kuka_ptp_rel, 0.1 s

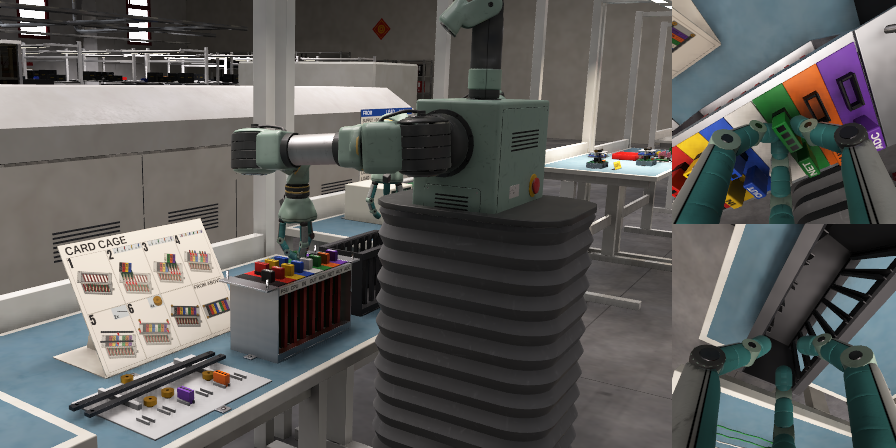R joints 108 62 -119 102 -111 89 -169, 465 -390 251, 1 1 -100, 100 -1 1, 30, tips 0 -23 147, 20 12 146, -20 11 147. L joints 85 10 -98 87 -122 94 -41, 495 -20 194, 0 -4 -100, -1 -100 4, 7, tips 0 15 146, 4 -9 143, -5 -8 144. Torso joints 450. Base. Camera -562 1376 627, 55 -81 -20, -83 -56 2

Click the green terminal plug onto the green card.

R: PTP_REL {A1 0.11, A2 0.12, A3 -0.01, A4 0.28, A5 -0.10, A6 0.05, A7 0.15}
R: GRIP(30.2)
L: PTP_REL {A1 0.47, A2 0.12, A3 0.15, A4 0.54, A5 0.17, A6 0.32, A7 0.22}
L: GRIP(12.9)
